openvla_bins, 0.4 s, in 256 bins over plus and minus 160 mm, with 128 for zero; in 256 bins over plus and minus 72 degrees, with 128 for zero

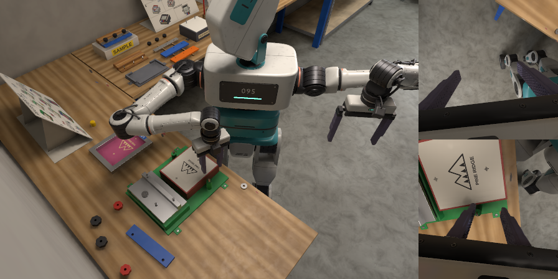R 9 103 1137, 2 66 75, 88 -36 29, 56. L 471 -3 972, 2 66 75, -99 -7 9, 128. Base. Camera 1026, -2 -66 -75

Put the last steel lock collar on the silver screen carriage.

128 128 128 128 128 128 112 128 128 128 128 128 128 255 127 128 135
